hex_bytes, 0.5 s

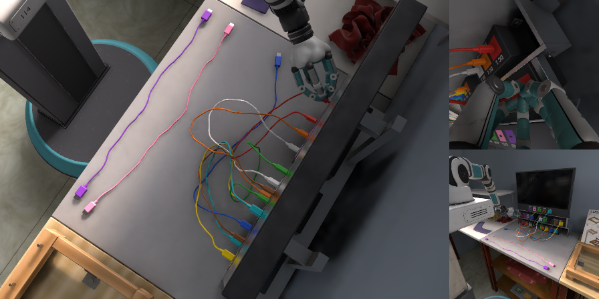R 262 1136 404, 43 46 -77, 29 -88 -37, 4, tips 0 -15 146, 5 -6 143, 4 5 143, -6 5 144, -16 0 144. Base. Camera 1274, 1 98 22, 100 -1 0

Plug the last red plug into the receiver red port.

80F7FB7FE800800800F16800800800800800800800800800800800800800800800800800800
